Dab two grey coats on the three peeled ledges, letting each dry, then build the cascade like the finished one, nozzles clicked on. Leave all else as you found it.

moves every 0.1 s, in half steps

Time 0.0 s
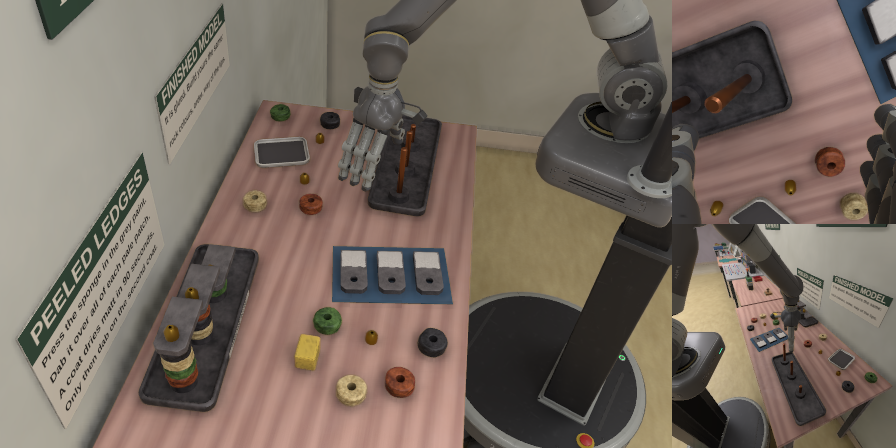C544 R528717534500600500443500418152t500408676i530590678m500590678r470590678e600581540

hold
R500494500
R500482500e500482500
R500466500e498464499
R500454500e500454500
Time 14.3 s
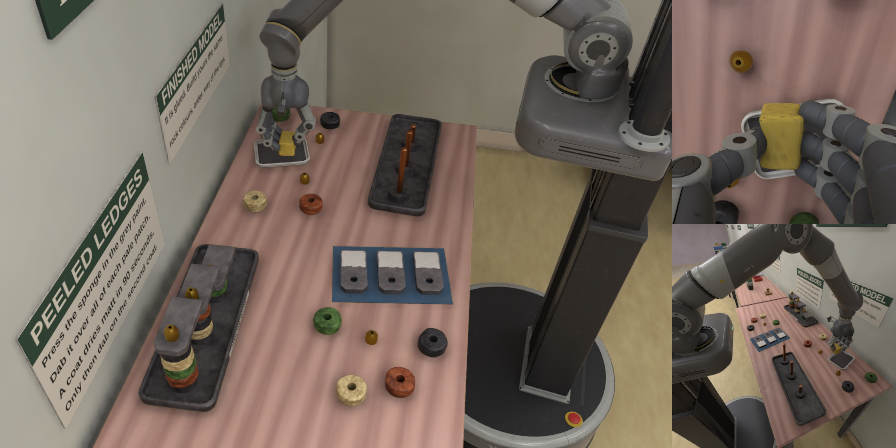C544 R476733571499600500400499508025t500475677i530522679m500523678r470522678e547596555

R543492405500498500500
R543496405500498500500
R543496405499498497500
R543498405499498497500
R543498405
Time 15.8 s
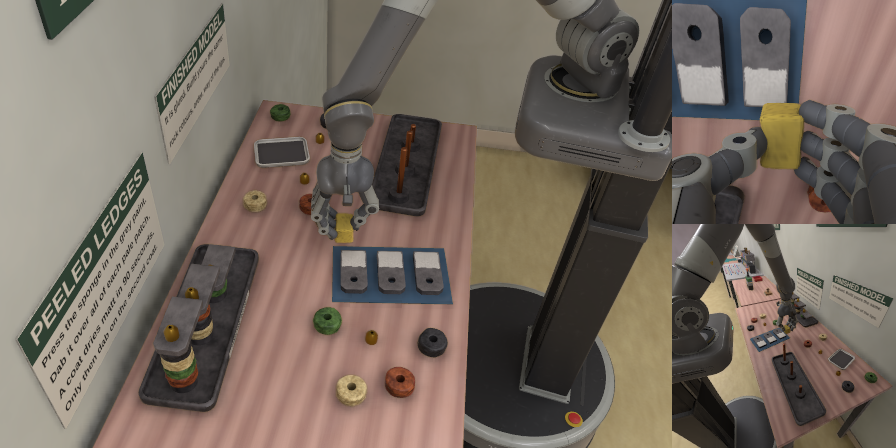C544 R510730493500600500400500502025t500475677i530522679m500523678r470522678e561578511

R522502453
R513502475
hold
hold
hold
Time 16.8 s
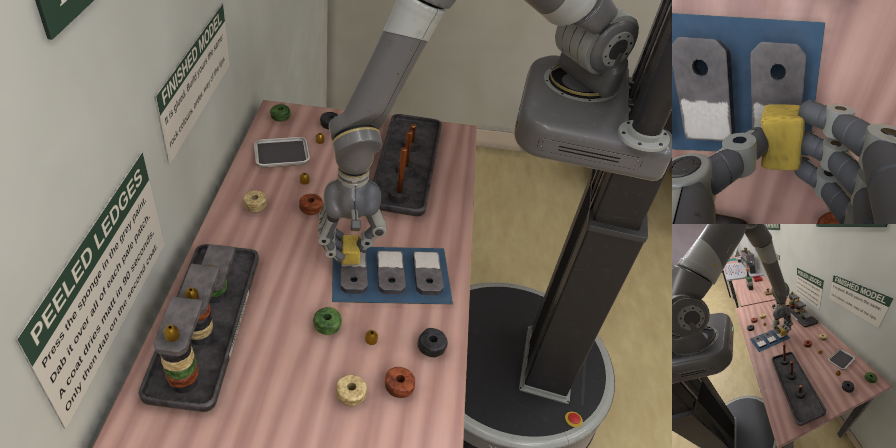C544 R513738487500600500400500501025t500475677i530522679m500523678r470522678e558584506

R500520500
R500512500
hold
hold
hold
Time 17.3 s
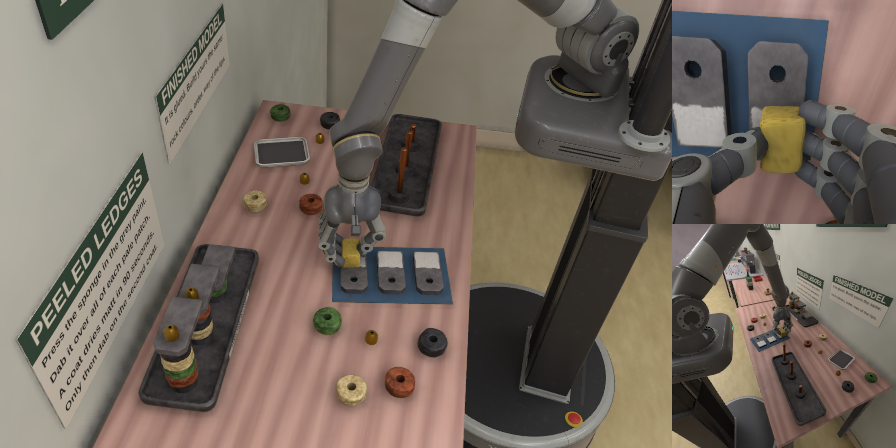C544 R513742487500600500400500501025t500475676i530522679m500523678r470522678e557586505

R502490501
R502478501
R508478502
R515484501
R518496500
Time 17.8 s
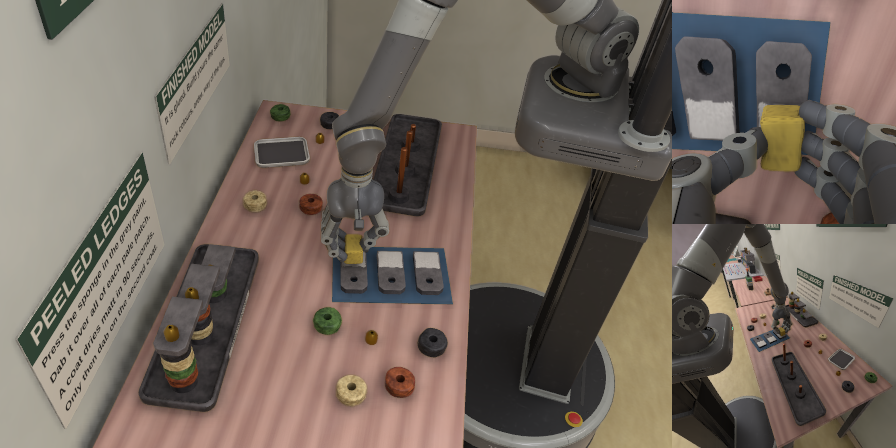C544 R514738487500600500400500501025t500475677i530522679m500523678r470522678e560583506

R518512500
R512522499
R504522500
R500514500
R500504500
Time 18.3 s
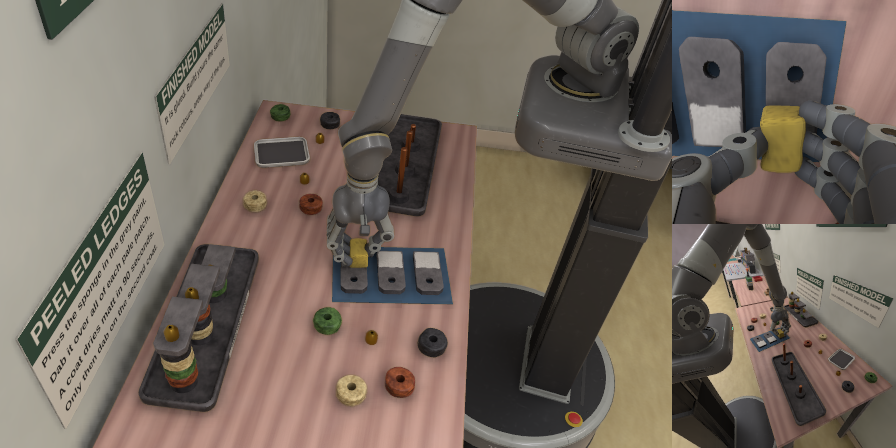C544 R517742487500600500400500501025t500475676i530522679m500523678r470522678e559585505

R502490501
R504478500
R518472500
R538474501
R551486501
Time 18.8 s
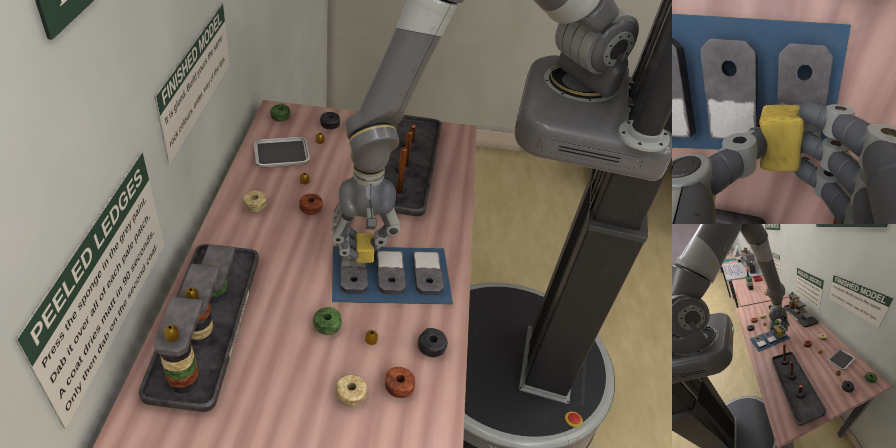C544 R520737487500600500400500501025t500475677i530522679m500523678r470522678e563579505

R558500500
R551512501
R538522499501502498500
R520526501
R506526501500500500500
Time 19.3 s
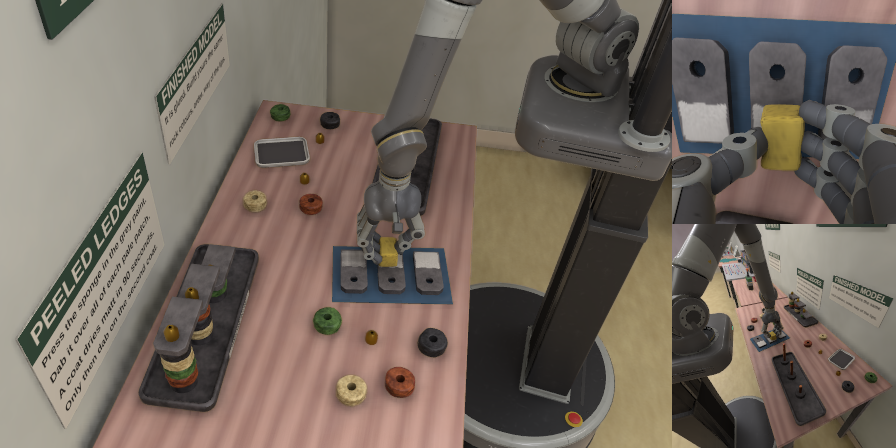C544 R533740487500600500400500502025t500475677i530522679m500523678r470522678e565579502

R500516500
R500504500
R500490500
R503480499
R509478500
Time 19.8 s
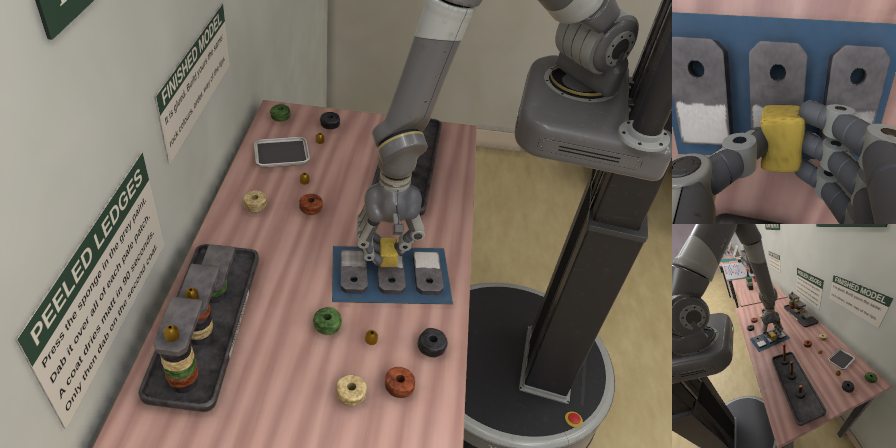C544 R533740487500600500400500502025t500475676i530522679m500523678r470522678e565578502

R515482501
R520498501
R518512500
R511520501
R503522499
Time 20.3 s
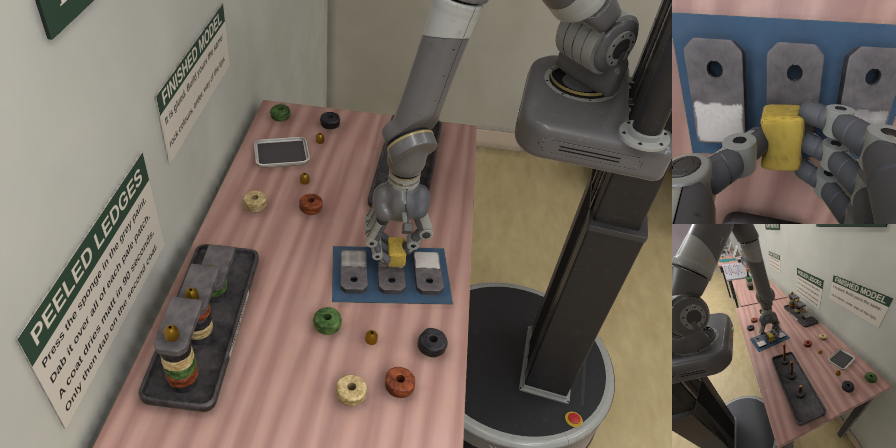C544 R537740487500600500400500502025t500475677i530522679m500523678r470522678e567578501

R500516500
R500504500
R500490500
R502478501
R518472500
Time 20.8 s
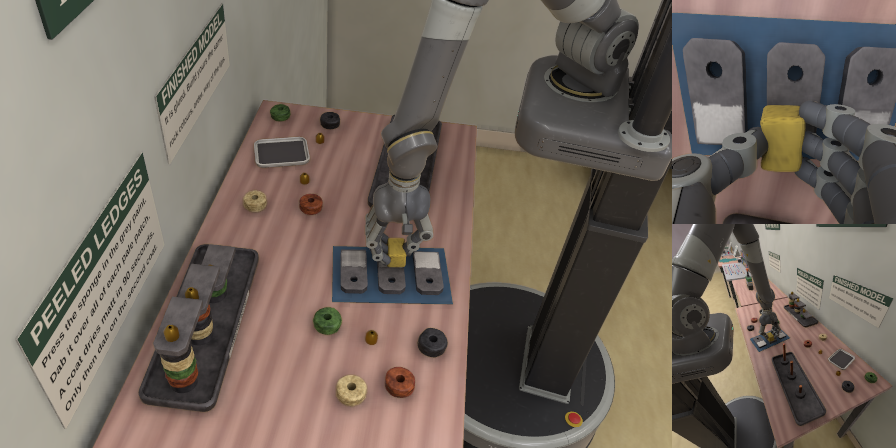C544 R537739486500600500400500502025t500475676i530522679m500523678r470522678e567577502

R538474501
R554486500
R558500500
R551512501501502498500
R538522499
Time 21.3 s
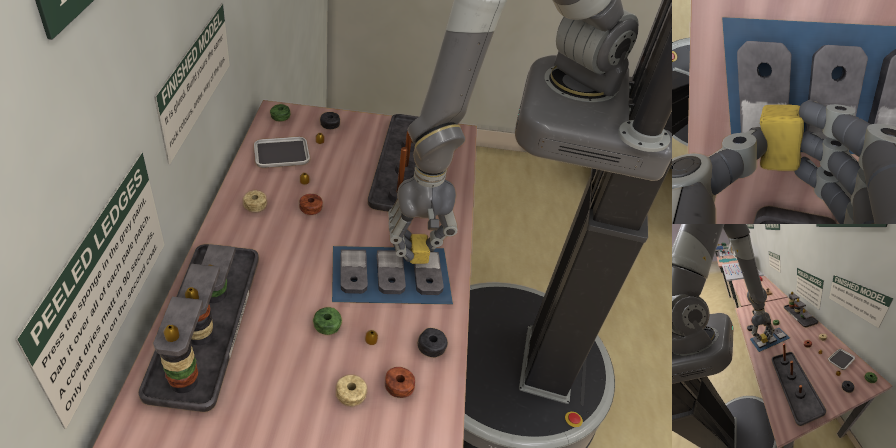C544 R550737486500600500400500503025t500475677i530522679m500523678r470522678e573573500

R522526500
R507524499
R500514500
hold
R499492502
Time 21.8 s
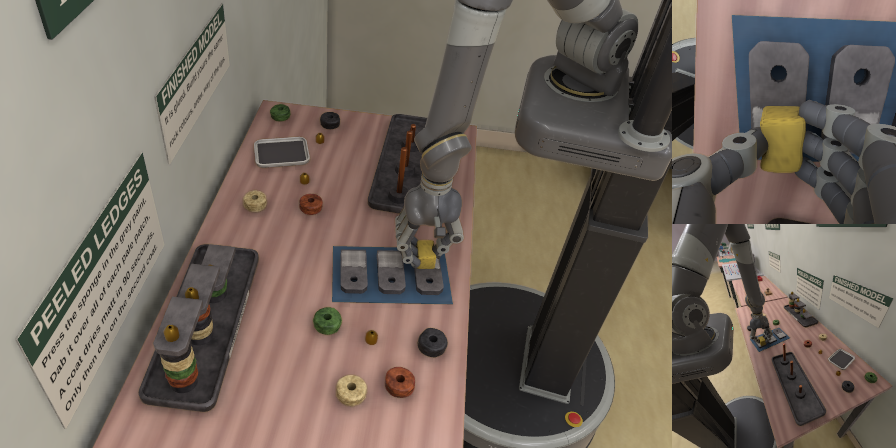C544 R553742486500600500400500503025t500475676i530522679m500523678r470522678e571576497

R500480500
R508478502
R515484501
R520498501
R516510499
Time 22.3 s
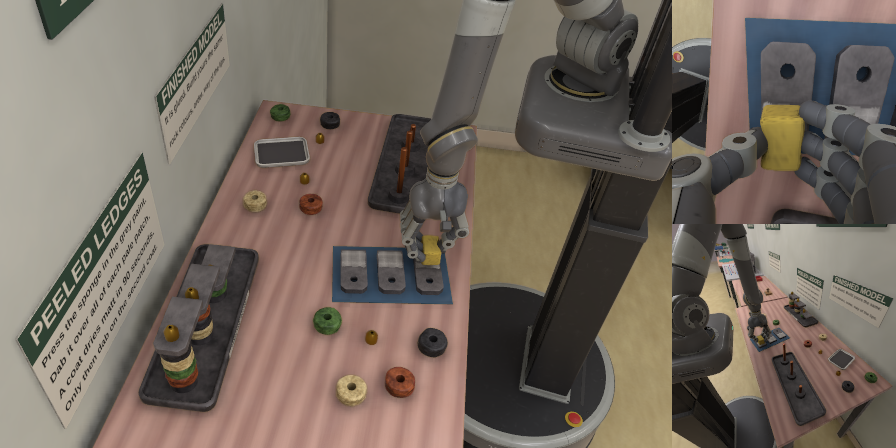C544 R556738486500600500400500503025t500475677i530522679m500523678r470522678e575573498

R512520499
R504524500
R500516500
R500504500
R500488500
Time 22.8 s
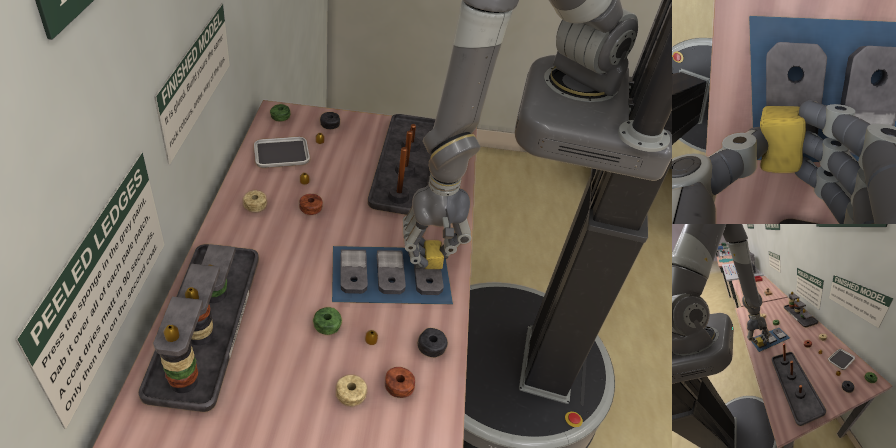C544 R557742486500600500400500503025t500475676i530522679m500523678r470522678e572575496

R500472500
R500446500
R502424501
R502412501
R499416502500500500500
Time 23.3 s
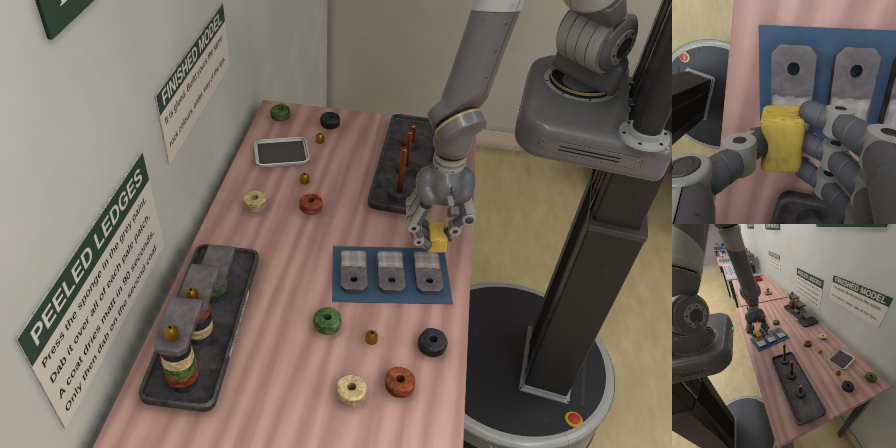C544 R557726486500600500400500503025t500475677i530522679m500523678r470522678e585563503

R499448502
hold
hold
hold
hold
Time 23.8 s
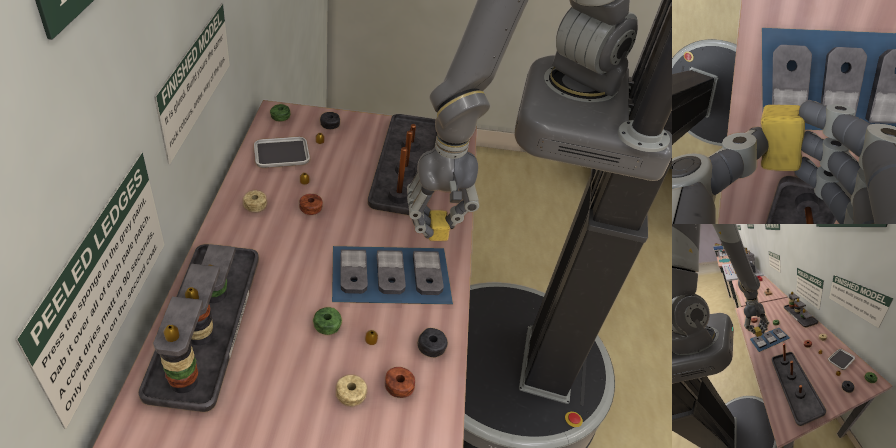C544 R557719486500600500400500503025t500475677i530522679m500523678r470522678e590559507

R479500523
R453504548
R437508567
R430508577
R428508580
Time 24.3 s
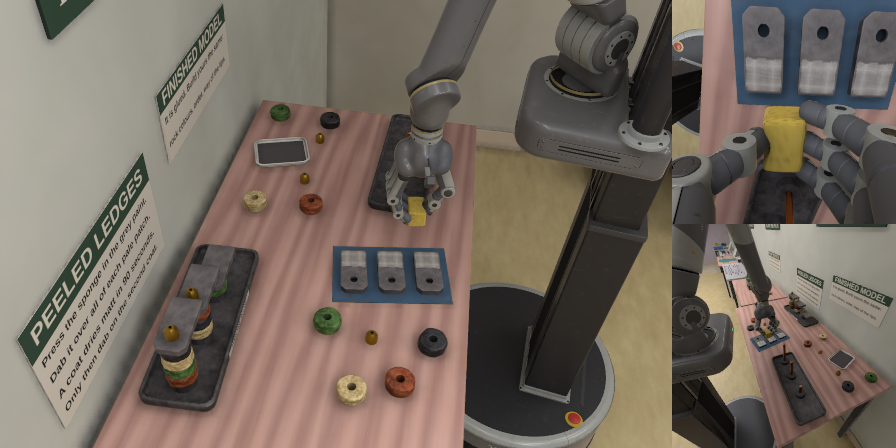C544 R545721500500600500400500503025t500475677i530522679m500523678r470522678e582561514

R429510579500498500500
R427512578
R427510579
R428510580
R429510579
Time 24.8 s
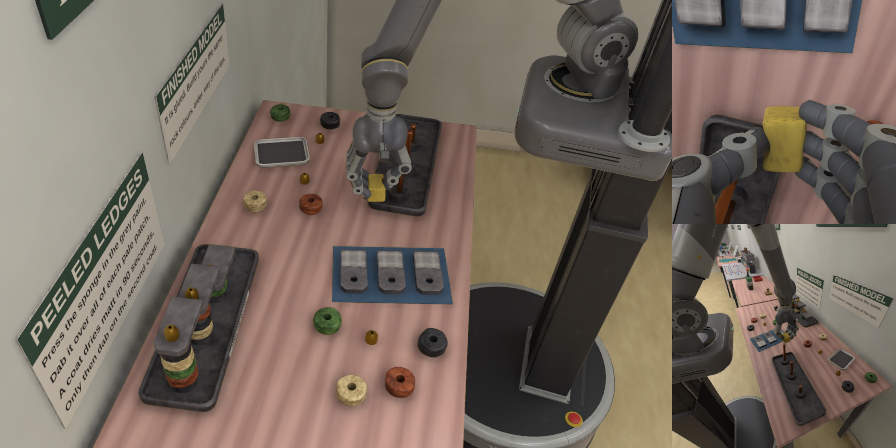C544 R525723522501600499400501502025t500475677i530522679m500523678r470522678e570567528

R429510579
R429510579
R427510579501498503500
R427510579
R429510579
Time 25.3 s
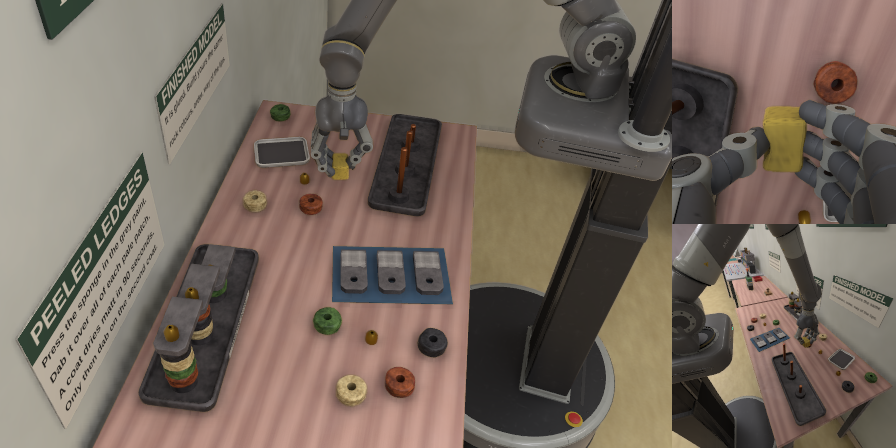C544 R506726544500600500400500501025t500475677i530522679m500523678r470522678e560575541

R430510577
R427510578
R427510578
R429510579
R429510579500498500500
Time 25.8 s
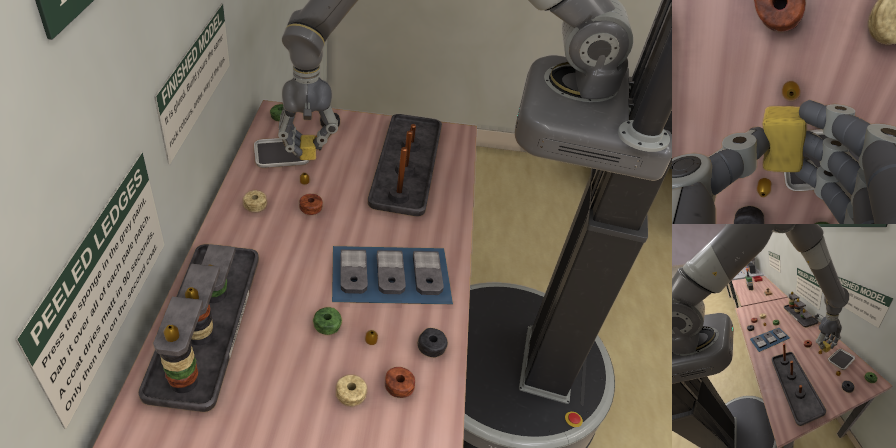C544 R486729566500600500400500501025t500475677i530522679m500523678r470522678e552587553

R431510575
R435512571501500503500
R448510559
R461508541
R480504521
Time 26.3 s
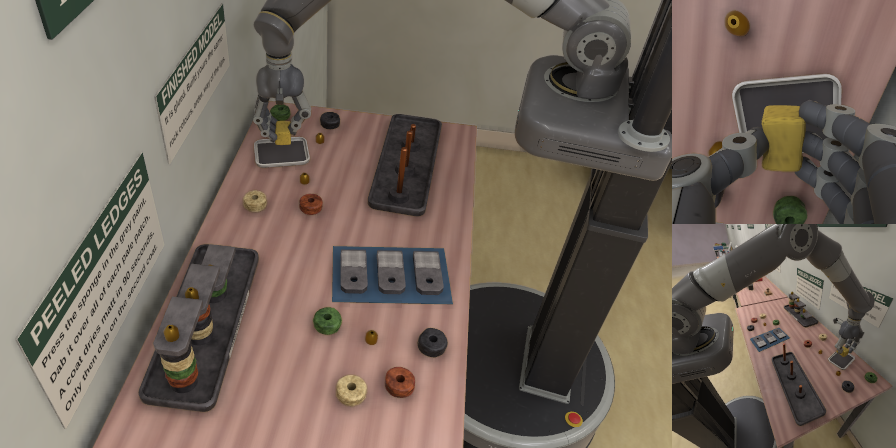C544 R471732584501600499400501500025t500475677i530522679m500523678r470522678e545602562

R495502506
hold
hold
hold
hold
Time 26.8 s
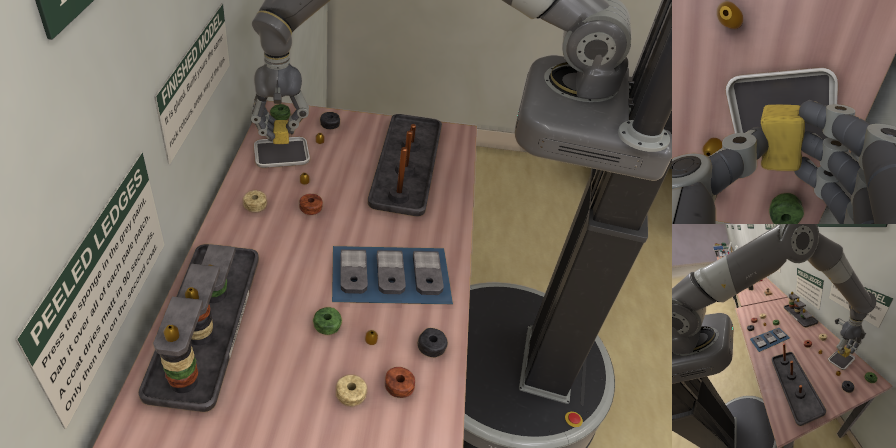C544 R470732585500600500400500500025t500475677i530522679m500523678r470522678e545603562

hold
hold
hold
hold
hold
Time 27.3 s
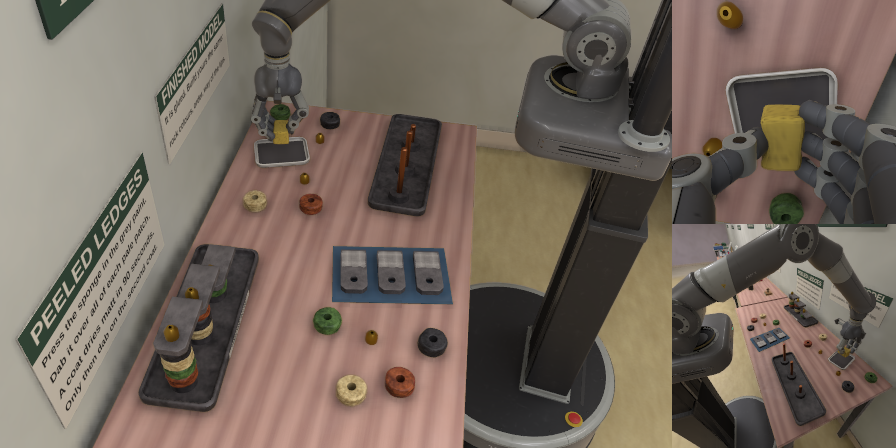C544 R470732584500600500400500500025t500475677i530522679m500523678r470522678e545603562

hold
hold
hold
hold
hold
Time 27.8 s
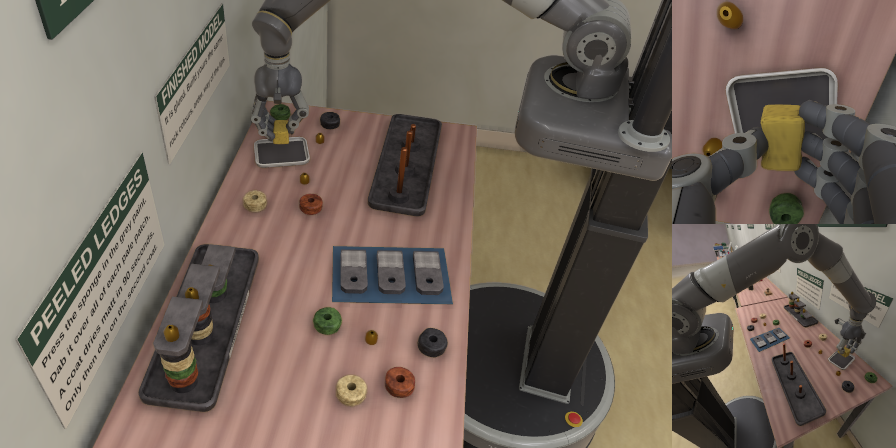C544 R470732584500600500400500500025t500475677i530522679m500523678r470522678e545603562

hold
hold
hold
hold
hold
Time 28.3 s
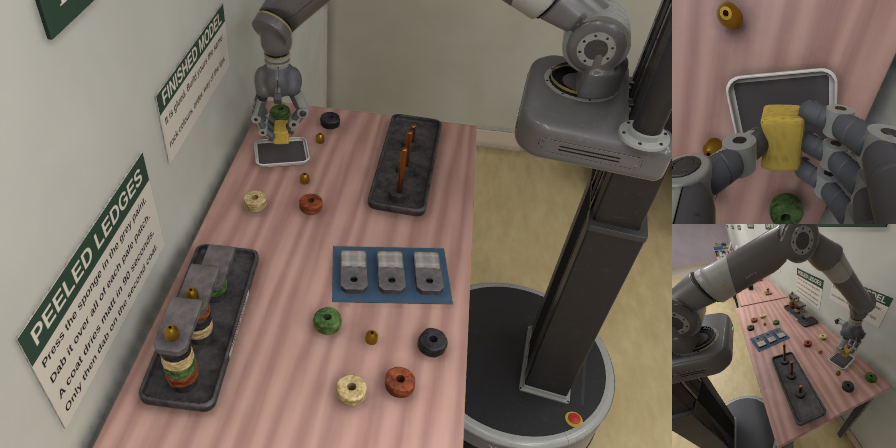C544 R470732584500600500400500500025t500475677i530522679m500523678r470522678e545603562

hold
hold
hold
hold
hold
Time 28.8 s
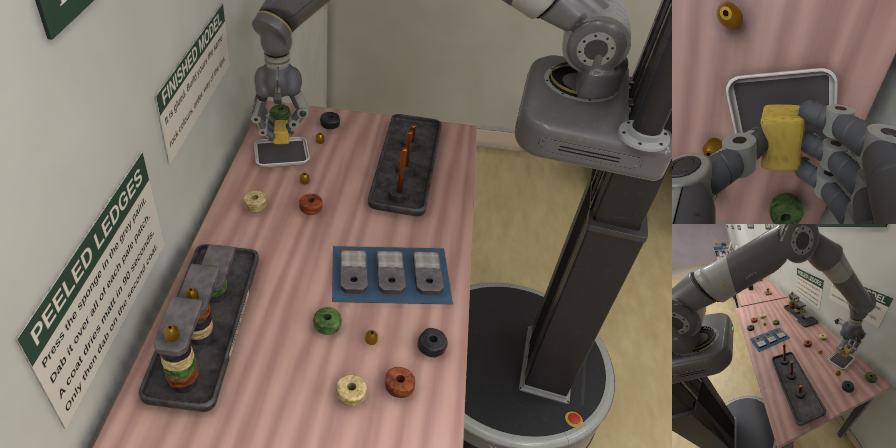C544 R470732584500600500400500500025t500475677i530522679m500523678r470522678e545603562

hold
hold
hold
hold
hold
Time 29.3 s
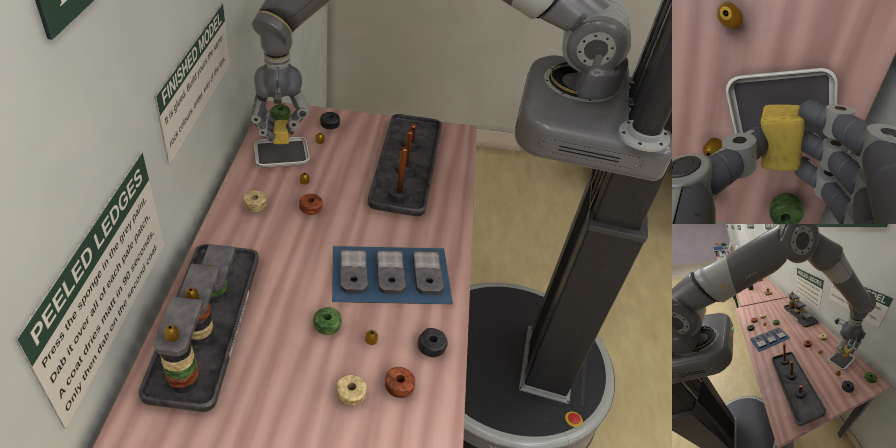C544 R470732584500600500400500500025t500475677i530522679m500523678r470522678e545603562

hold
hold
hold
hold
hold
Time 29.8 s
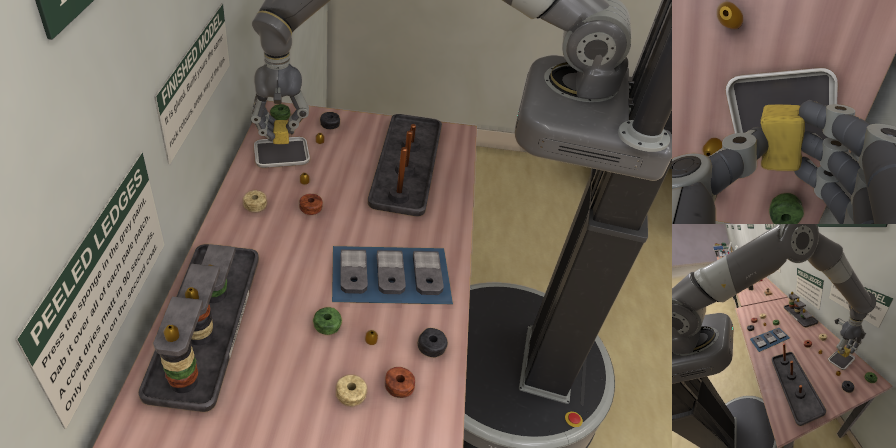C544 R470732584500600500400500500025t500475677i530522679m500523678r470522678e545603562

hold
hold
hold
hold
hold
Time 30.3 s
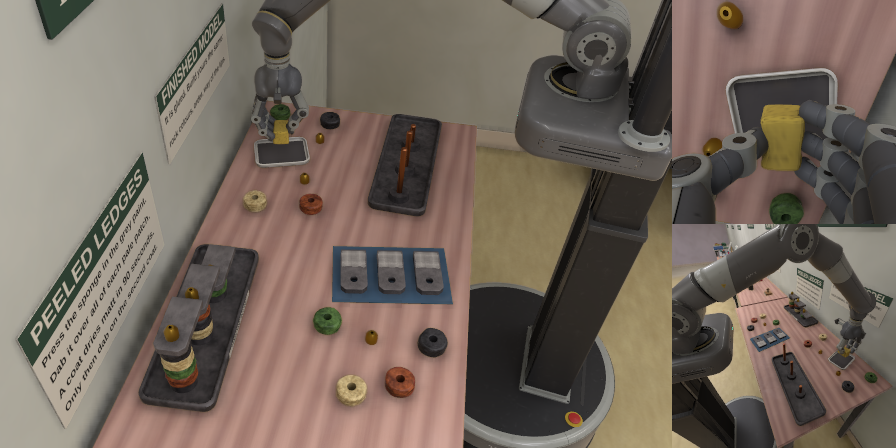C544 R470732584500600500400500500025t500475677i530522679m500523678r470522678e545603562

hold
hold
hold
hold
hold
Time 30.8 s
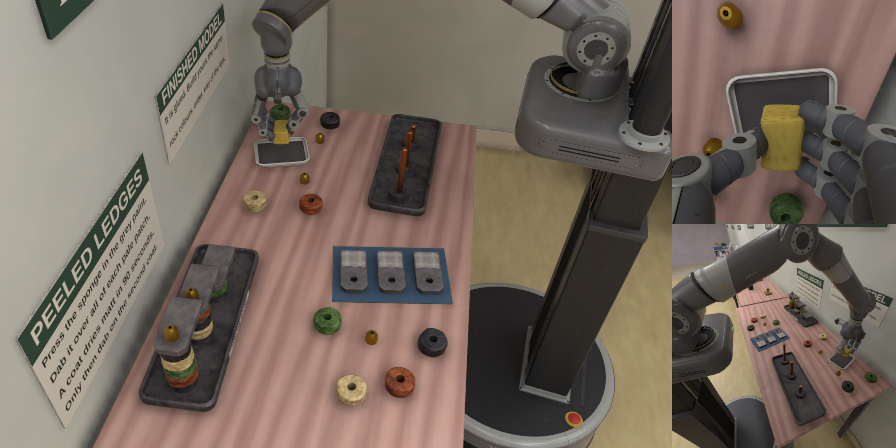C544 R470732584500600500400500500025t500475677i530522679m500523678r470522678e545603562

hold
hold
hold
hold
hold
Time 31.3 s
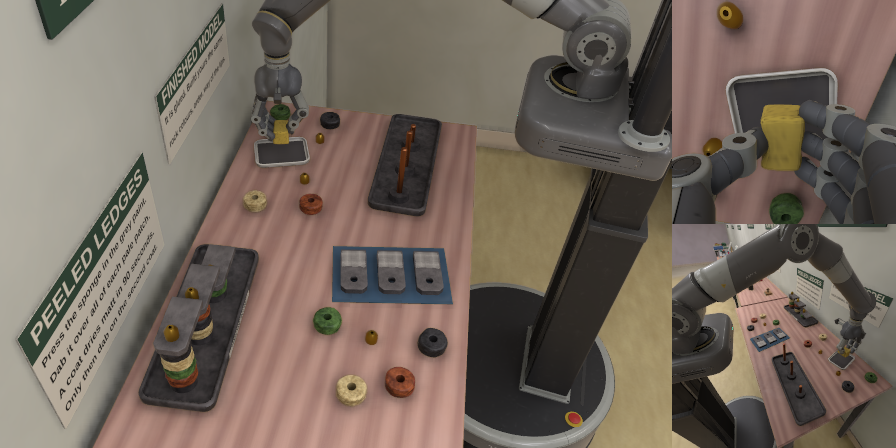C544 R470732584500600500400500500025t500475677i530522679m500523678r470522678e545603562

hold
hold
hold
hold
hold
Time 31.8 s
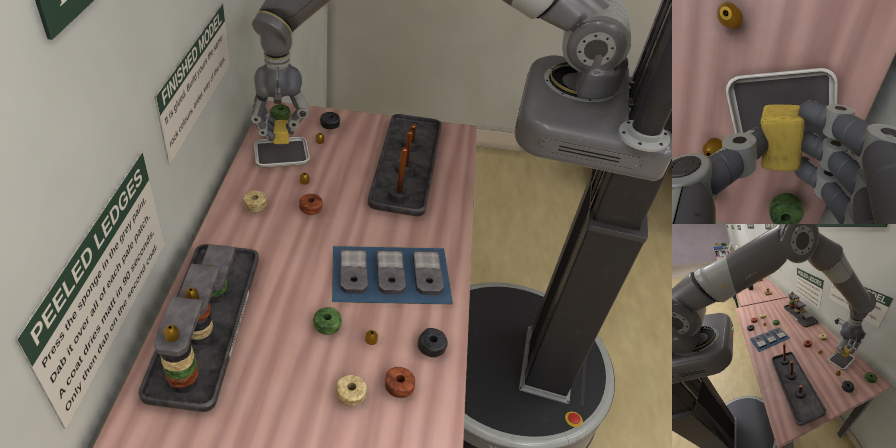C544 R470732584500600500400500500025t500475677i530522679m500523678r470522678e545603562

hold
hold
hold
hold
hold
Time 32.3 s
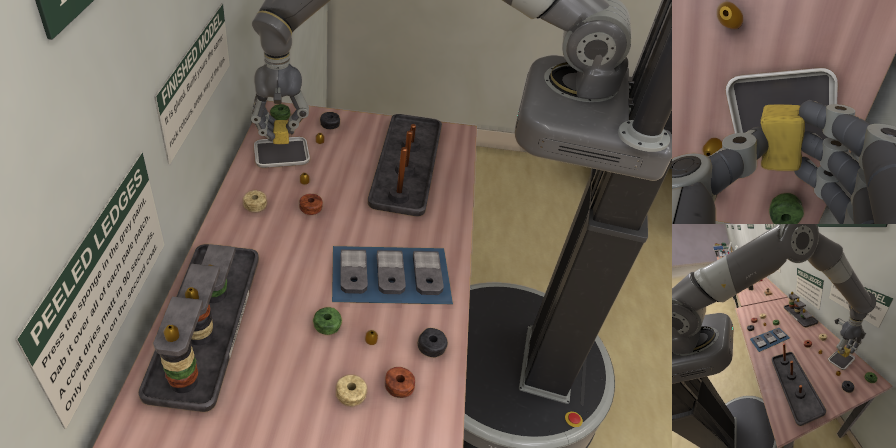C544 R470732584500600500400500500025t500475677i530522679m500523678r470522678e545603562

hold
hold
hold
hold
hold
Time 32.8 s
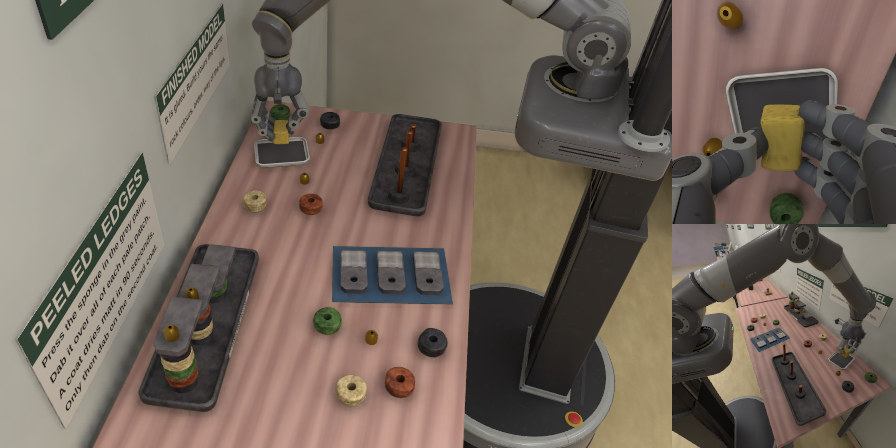C544 R470732584500600500400500500025t500475677i530522679m500523678r470522678e545603562

hold
hold
hold
hold
hold
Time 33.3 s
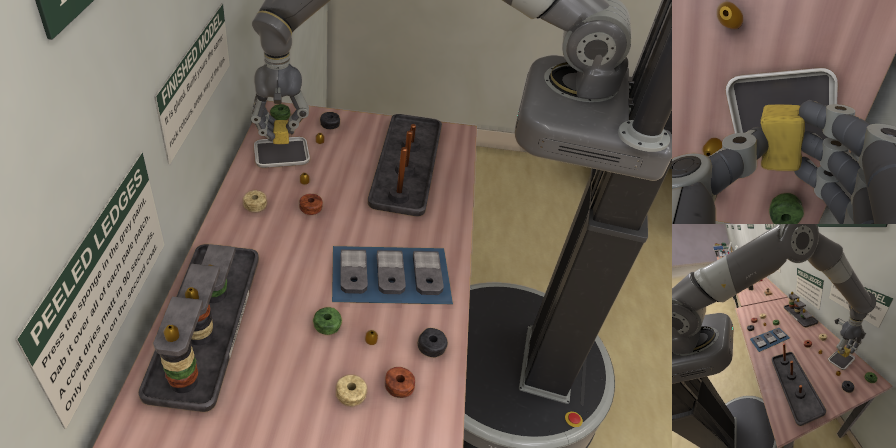C544 R470732584500600500400500500025t500475677i530522679m500523678r470522678e545603562

hold
hold
hold
hold
hold
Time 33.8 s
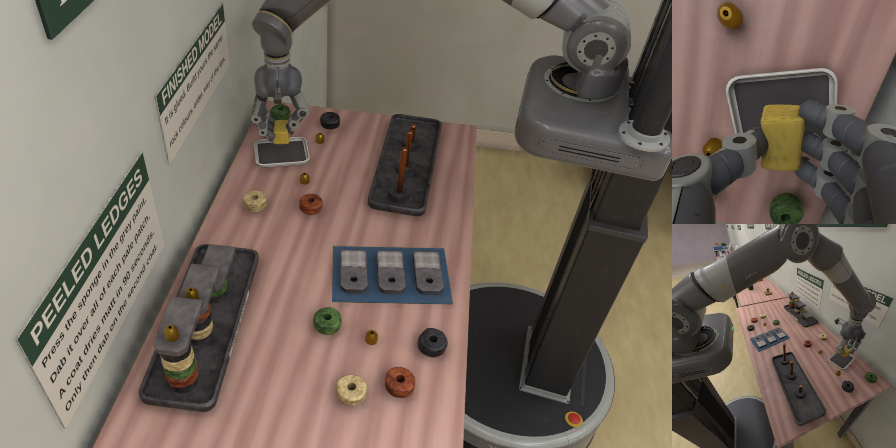C544 R470732584500600500400500500025t500475677i530522679m500523678r470522678e545603562

hold
hold
hold
hold
hold
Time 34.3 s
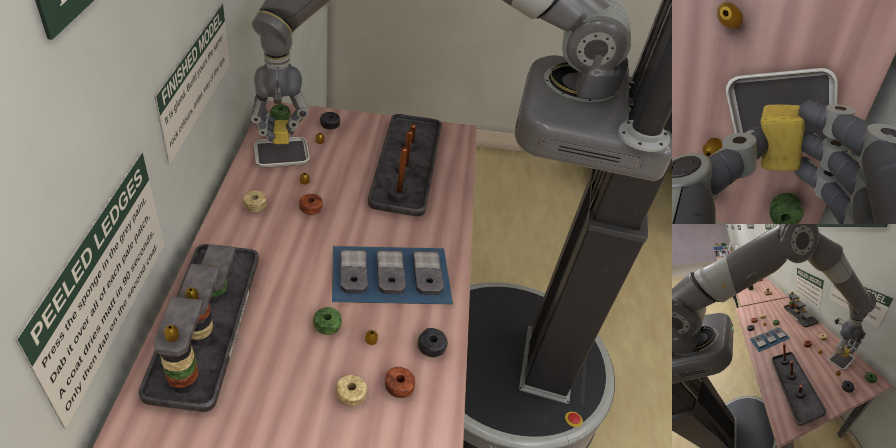C544 R470732584500600500400500500025t500475677i530522679m500523678r470522678e545603562

hold
hold
hold
hold
hold
